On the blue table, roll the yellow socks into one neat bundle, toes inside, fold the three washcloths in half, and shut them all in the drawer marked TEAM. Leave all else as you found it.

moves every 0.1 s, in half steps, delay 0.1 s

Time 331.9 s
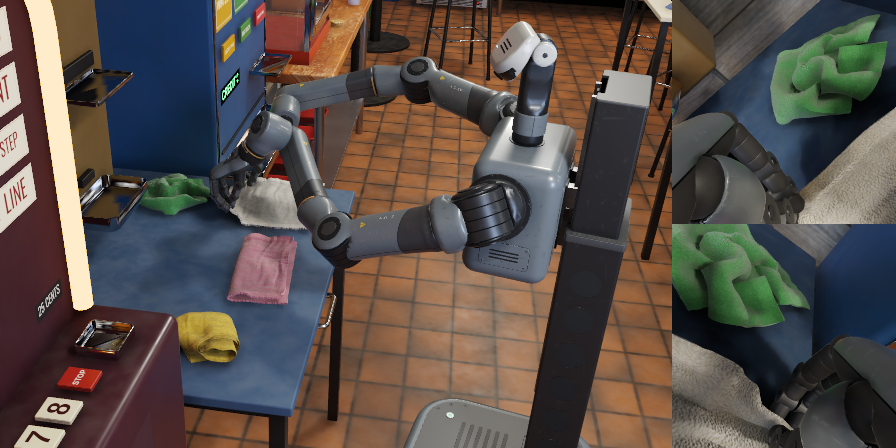C529 R446732725504600498407504536002t518541620i525560624m506560623r486559621e552659723 L442720675503600499599497486000t514457623i524452624m506450625r487452621e504698595

R500500500t501511496i499490497m500495499r500497500
Rt503522490i499484494m500492497
Rr500498500
Rt503522490i499484494m500493498
Rt503522489i499483493m500493497r500498500
Rt503522489m500492497r500498500
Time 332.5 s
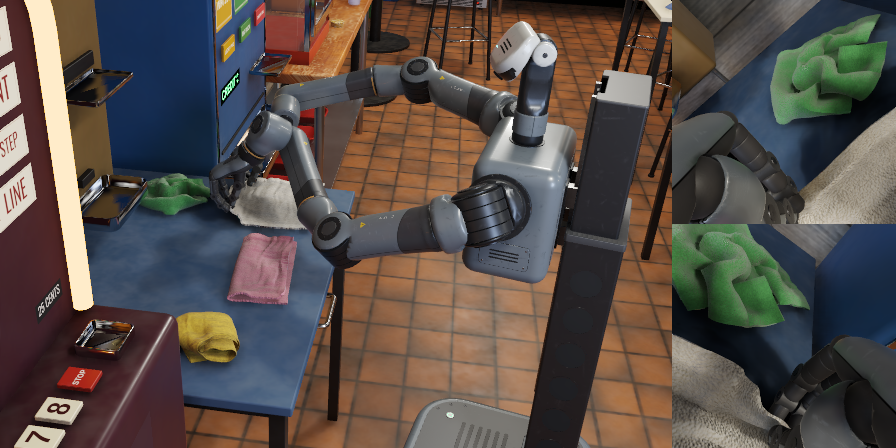C529 R446732725504600498407504536000t517542621i525560624m506557623r487556621e552659723 L442720675503600499599497486000t514457623i524452624m506450625r487452621e504698595

Rt503523489i498482493r500498500
hold
Rm500492497r500499500
Ri498481492r500499500
Rt504524488m500491496
R502496502r500499500
R504490501500498500500
R506482501500496500500i498480492
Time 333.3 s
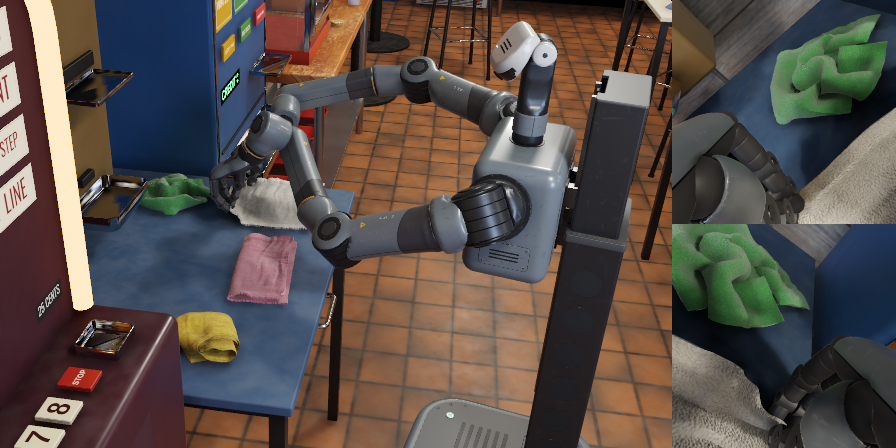C529 R446732725504600498407504536000t517543621i525559624m506557624r487553621e553658723 L442720675503600499599497486000t514457623i524452624m506450625r487452621e504698595

R510474500500494502500
R512470500500492502500
R512470502500492500500m500491496r500499500
R511472502500492500500
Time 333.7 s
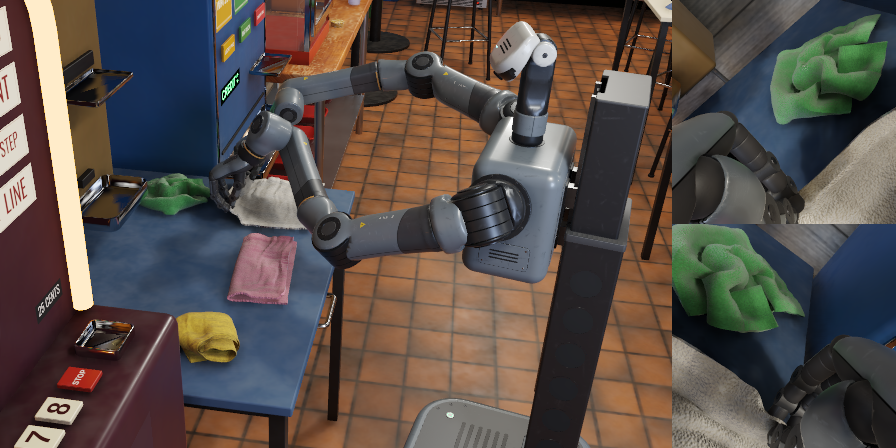C529 R448727725503600499405503533000t517542621i525559625m506556624r487553621e555656726 L442720675503600499599497486000t514457623i524452624m506450625r487452621e504698595

R511474502500492500500
R508478501
R506484499500496498500t504525488
hold
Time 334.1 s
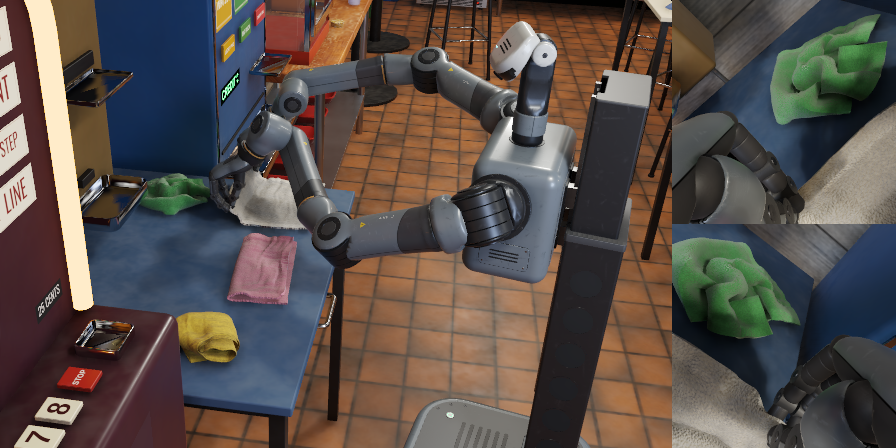C529 R450721725503600499404503528000t517542621i525559625m506556624r487552621e558653728 L442720676503600499599497486000t514457623i524452624m506450625r487452621e504698595

R500498502500500500500
Rt504525487i498479492m500491496
R500500500m500490496
Rr500499500
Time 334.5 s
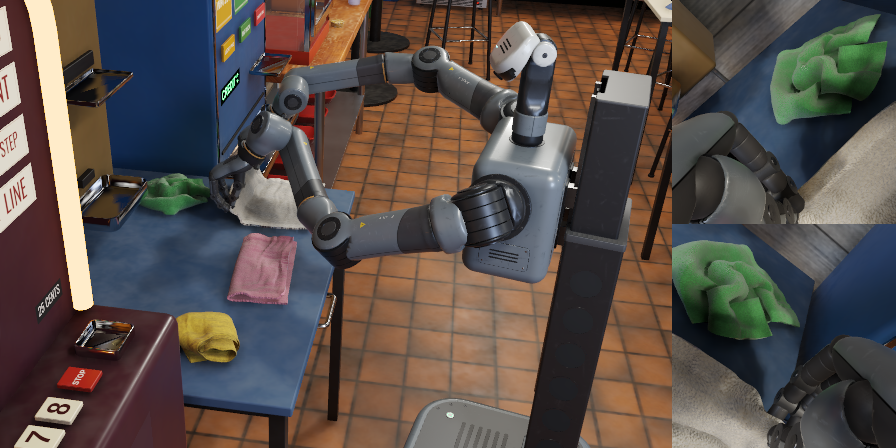C529 R450721725503600499404503527000t517542622i525559625m506556624r487552621e559653728 L442720676503600499599497486000t514457623i524452624m506450625r487452621e504698595

Rt504526487i498479491
hold
Rm500490496r500499500
Rt504527486m500490495
R504496497i498479491 L506494497
R509490494500498500500m500490495 L509488494500500498500
R515482494500496498500 L515480490
